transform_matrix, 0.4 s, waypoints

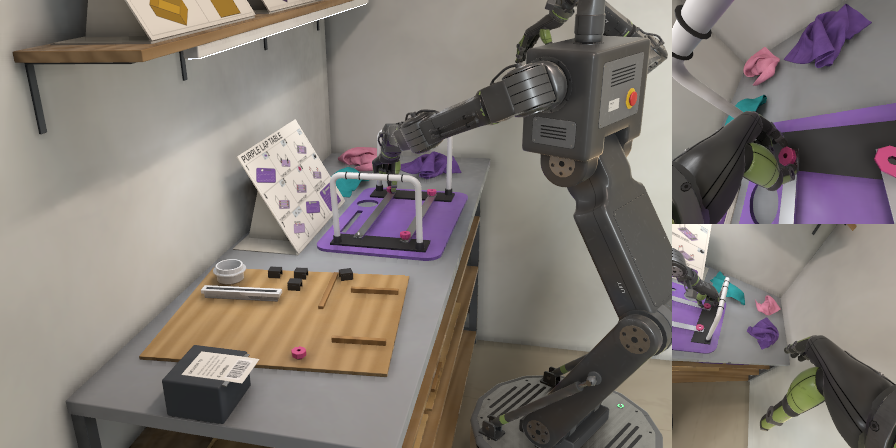R 353 -345 410, -1 0 -100, 100 -1 -1, 96, tips 15 -12 123, 21 106 124, 4 106 125, -13 107 122, -28 104 102. L 644 -14 42, 0 -1 -100, -84 55 0, 18, tips 14 -24 124, 16 -69 125, 7 -45 70, -10 -42 62, -21 -41 56. Base. Camera -748 1549 742, 68 -64 -36, -70 -71 -5
right matrix: 0.006 1.000 -0.008 0.353 1.000 -0.006 0.000 -0.345 0.000 -0.008 -1.000 0.410; gripper: 0.096; thumb: 0.015 -0.012 0.123; index: 0.021 0.106 0.124; middle: 0.004 0.106 0.125; ring: -0.013 0.107 0.122; little: -0.028 0.104 0.102
left matrix: -0.547 -0.837 -0.004 0.644 -0.837 0.547 -0.006 -0.014 0.007 0.001 -1.000 0.042; gripper: 0.018; thumb: 0.014 -0.024 0.124; index: 0.016 -0.069 0.125; middle: 0.007 -0.045 0.070; ring: -0.010 -0.042 0.062; little: -0.021 -0.041 0.056
base: 0.000 0.000 0.000

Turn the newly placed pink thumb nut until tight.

right matrix: 0.006 1.000 -0.007 0.353 1.000 -0.006 -0.001 -0.345 -0.001 -0.007 -1.000 0.410
left gripper: 0.000; thumb: 0.013 -0.039 0.122; index: 0.018 -0.052 0.122; ring: -0.010 -0.042 0.061
